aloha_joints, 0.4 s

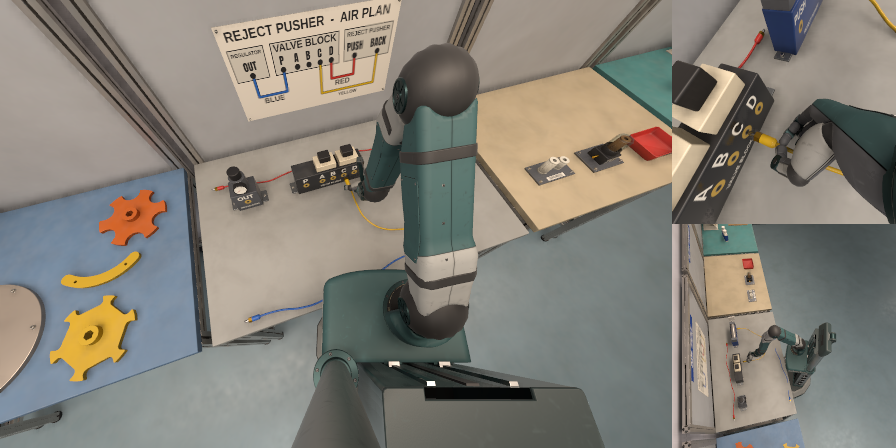R joints -12 37 135 -23 99, 506 127 897, 37 69 -63, 37 -73 -58, 0, tips 18 36 107, 19 51 108, 7 46 63. Torso joints 698. Base. Head 0 64. Camera 2 173 1628, 44 0 -90, 0 -100 0
[-0.210, 0.641, 2.351, -0.405, 1.732, 0.00, 0.018, 0.036, 0.107, 0.019, 0.051, 0.108, 0.007, 0.046, 0.063, 0.698, 0.000, 0.000, 0.000, 0.003, 1.117]

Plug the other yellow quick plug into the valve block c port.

[-0.213, 0.648, 2.324, -0.385, 1.734, 0.00, 0.019, 0.045, 0.102, 0.021, 0.042, 0.102, 0.007, 0.045, 0.062, 0.698, 0.000, 0.000, 0.000, 0.002, 1.116]
